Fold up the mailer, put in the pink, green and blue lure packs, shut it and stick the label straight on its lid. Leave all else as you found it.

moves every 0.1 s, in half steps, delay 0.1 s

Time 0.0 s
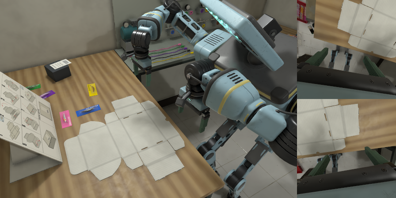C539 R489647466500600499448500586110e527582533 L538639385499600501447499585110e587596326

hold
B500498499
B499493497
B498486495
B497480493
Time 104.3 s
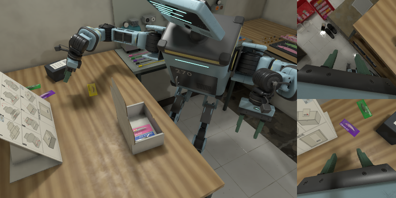C539 R379653481448584487475499597062e433622560 L591649376484594470412500547054e675612401

R381528530497504508500
R381528530497504508500
R381528530497504510500
R381528530499502510500
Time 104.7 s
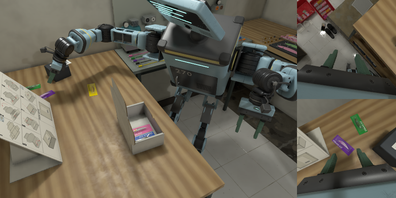C539 R354659487443581487478500597062e432621556 L591649376484594470412500547054e675612401

R381528530499502510500
R383526530497504510500e479488444 Le500500502
R392524527497504508500e476488436
R404520523499502508500e478492428
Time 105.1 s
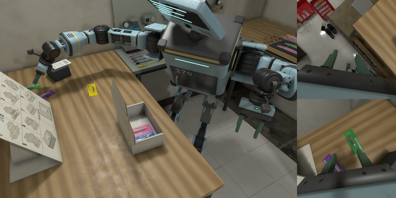C539 R329665494438578487480500598062e427619545 L591649376484594470412500547054e675612401

R418516522501502508500
R449506512
R480502504
R496500500
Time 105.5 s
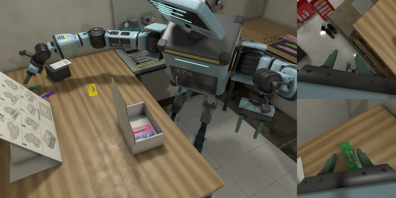C539 R318667497436576488481500598062e425620534 L591649376484594470412500547054e675612401

R500500500500500502500
hold
hold
R500528498
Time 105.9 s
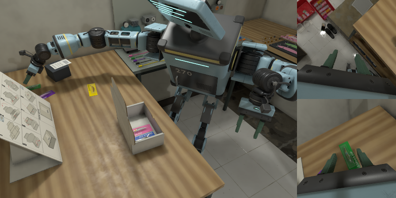C539 R318667497436575488481500598062e425620534 L591649376484594470412500547054e675612401

R500554498
R498558498
R498544500
R500526500
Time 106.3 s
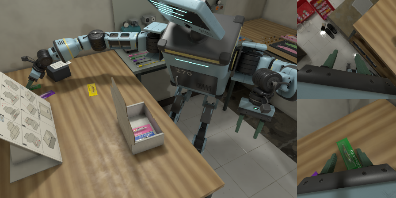C539 R318678496435575488481499598062e424623532 L591649376484594470412500547054e675612401

R502512500500500500461
R502504500
hold
hold
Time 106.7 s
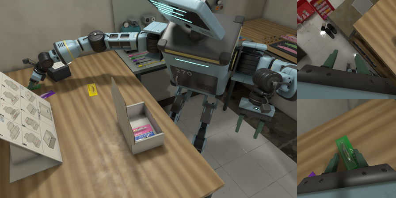C539 R318680496435575488481500598033e424624532 L591649376484594470412500547054e675612401

hold
hold
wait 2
R500492500
R506458497
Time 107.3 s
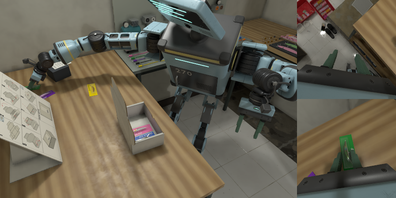C539 R318679496435575488481499598027e424624532 L591649376484594470412500547054e675612401

R517428492500498498500
R543434485500494498500
R566460476500488498500
R579474471502484498500
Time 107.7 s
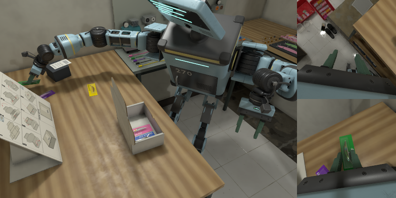C539 R327667493437576485476499597027e427620544 L591649376484594470412500547054e675612401

R594474463502482496500
R610472457502482496500
R617472454502480496500
R617472454503478494500e521512538
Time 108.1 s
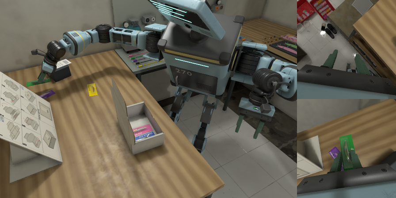C539 R349660485440577478463498593027e432621557 L591649376484594470412500547054e675612401

R617472454503478494500e513514529 Le502496500
R617472454503480494500e510508521
R616472456503480494500e510504513
R616474456503480494500
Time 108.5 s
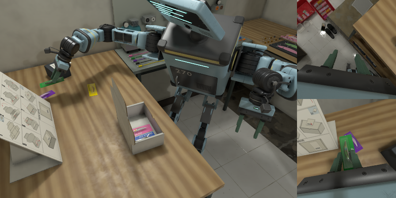C539 R371654477446579472451498587027e434623561 L591649376484594470412500547054e675612401

R617474454504480496500
R617474454504480496500
R617472454503478494500
R606476459503480494500
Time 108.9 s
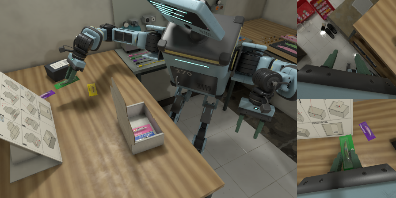C539 R399647466453582466438497578027e433622560 L591649376484594470412500547054e675612401

R566486476502488496500
R523498491
hold
hold
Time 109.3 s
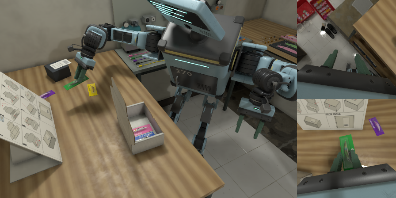C539 R407646463457583464434498575027e433621558 L591649376484594470412500547054e675612401

hold
B500503497
B499506493
B499510488
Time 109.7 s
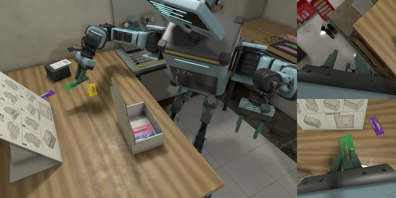C539 R407646464457583464434498575027e433621558 L590649376484594470412500548054e675612400

B499514483
B498519478
B498522474
B498525470
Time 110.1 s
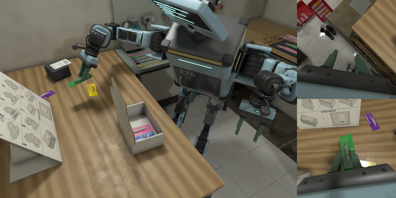C539 R411646471455583467438498579027e441621563 L589649372482594471415500553054e675612393

B498528466
B497531463
B497533461
B497535459
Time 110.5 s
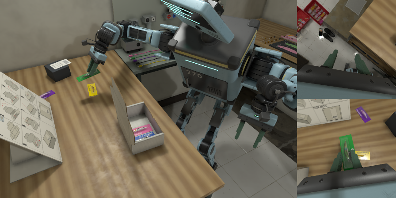C539 R421646484451583472448498586027e464621573 L586649365478594473422500563054e674612374

B498536457
B498537455
B498538454
B497538454
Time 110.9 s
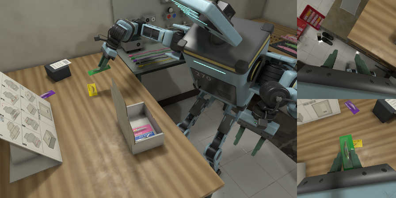C539 R434646497448583479460498592027e488621580 L581649357475594476431500573054e669612354

B497538454
B497538455
B497537456
B498534459
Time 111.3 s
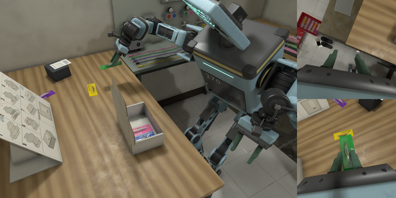C539 R447646508445583486472498596027e507621583 L577649351472594479440500580054e664612340

B498532461
B498530464
B497528466
B497525470
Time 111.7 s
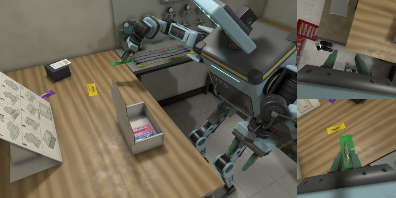C539 R462646517444583493484498599027e534621584 L570649345470594483451500587054e655612321

B498522474
B499518479
B499514483
B499510488
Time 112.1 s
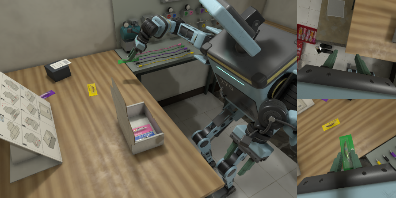C539 R470646521444583497491498600027e547621583 L567650342469594485457500590054e649612312

B499506493
hold
hold
R501502492 L494498501500504500482
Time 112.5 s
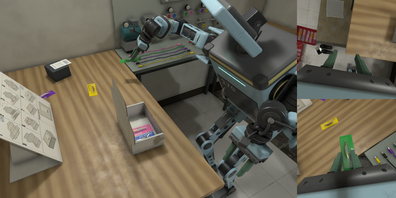C539 R472646522444583497492498600027e550621582 L566649342469594486458500591054e648612310

R508506447500494498500 L466494500503522506500
R512510398502490496500 L435490497505540511500
R516512375501488494500 L419488495506550513500
R515514373499486494500 L417486498506552513500
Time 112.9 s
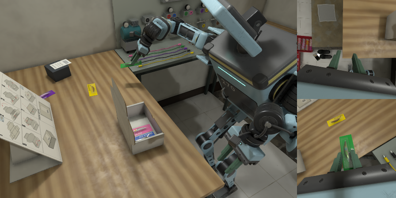C539 R474647504446584495486497599027e538617575 L554647342461592497483496598036e644612310

R518514375499486494500e421470429 L417486500506552513500
R518512375499486494500 L419486499504552514500
R515510373500488496500 L419486497504552516500e452498502
R516514375500488496500 L419486497506550515500e442496505
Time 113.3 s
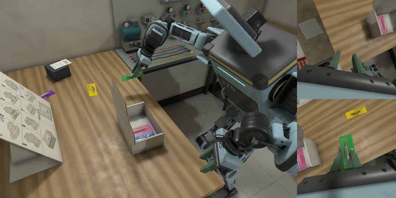C539 R478650476450586489476498597027e521611558 L537644341455587517522492597036e634612310

R516512375502486496500 L419486497506550513500e432498508
R516512375501486494500 L417486500504552514500
R515512373499486494500e455490388 L417486500504552514500
R516512375500488496500e465488389 L419486497506550513500
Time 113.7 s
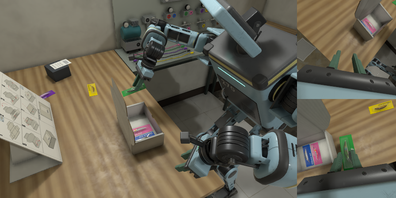C539 R481653449455588485467499594027e508608534 L519641341457582538558492581036e617612313

R517512383500488496500e474496396 L423486497504548514500
R515512389500488496500e482500401 L427488496504546514500
R509508424498492496500 L439488497503538512500
R504504469 L453492497503530508500
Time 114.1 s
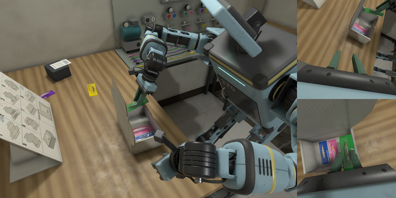C539 R484656427459589482460500592027e505607517 L505639341465577553581495559036e601613319

L460490499501524508500
L462492498501522508500
L470494498501518506500
L484498498
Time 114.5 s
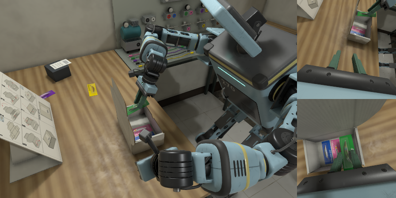C539 R485656426459589481459501591027e504607514 L496637341473574561591499541036e582612333

R500498500
hold
L500500498500500500500
L500500500
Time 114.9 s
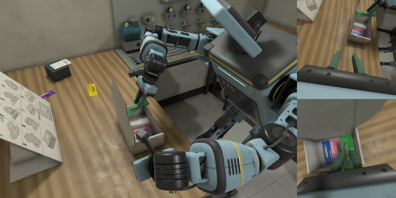C539 R485655426459589481459501591027e504607514 L495637341473574561591500541036e581612334

hold
hold
R489510493500504500500 L486500536
R478522486500508500500 L473500576
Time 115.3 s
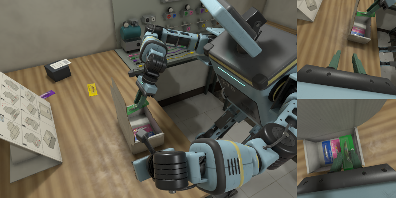C539 R484656425459589482461501592027e504608513 L494637343473574561591500541036e581612334

R481546490 L468502592e489500509
R489566495 L472500584
R498576498 L482498552
R500576500e497532494
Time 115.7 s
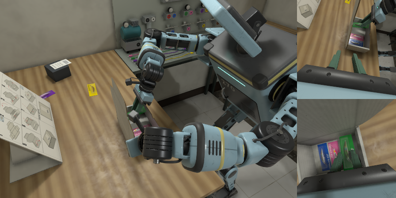C539 R481667424459590483463500593027e503612511 L489637360473574561591500541036e579612336

R500558500
R500538500
R500524500
R500514500500500500510
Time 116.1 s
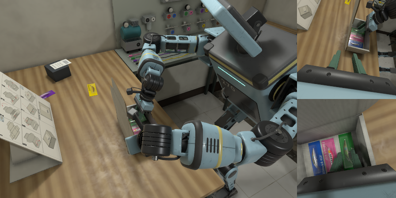C539 R481678423458589483463501593027e503619510 L489637360473574561591500541036e578612337

hold
hold
hold
R498492500
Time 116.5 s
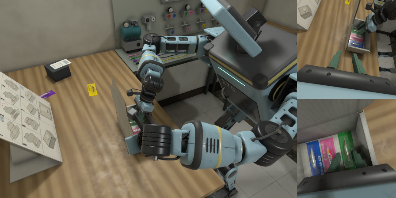C539 R481679423458589483463500593037e503619510 L489637360473574561591500541036e578612337

R498458500
R500420500
R500404500e504448502
R498408504502498500500
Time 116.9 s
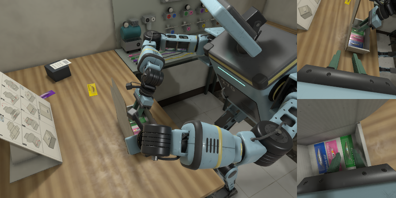C539 R481665424458589483463501593037e503612511 L489637360473574561591500541036e578612337

R489420527502484500500
R480434555502468498500
R473446576502456498500
R470454586504448500500
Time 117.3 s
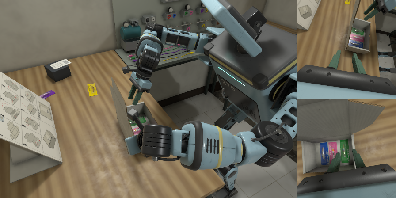C539 R477650434464590476444499583037e506607524 L489637360473574561591500541036e578612337

R468460588504446500500e527500595
R468460586504446500500
R468460586504446500500
R468460584504446498500
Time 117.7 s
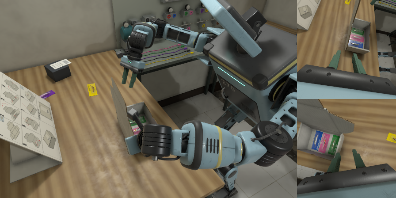C539 R470641453476591466416498554037e512608542 L489637360473574561591500541036e578612337

R467464566504446498500
R467466542506446499500
R467472510506446499500e488486469
R467476480504446500500
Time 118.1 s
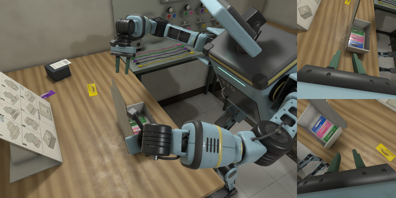C539 R464634463490592463402498522037e513608545 L489637360473574561591500541036e578612337

R468482447504446500500
R467486425506448501500
R471490421504454502500
R473492427504460500500
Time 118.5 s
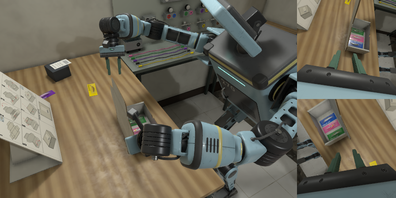C539 R457630451506593465402499482037e507605526 L489637360473574561591500541036e578612337

R479494440502466500500
R488496465500480502500
R495498489
hold
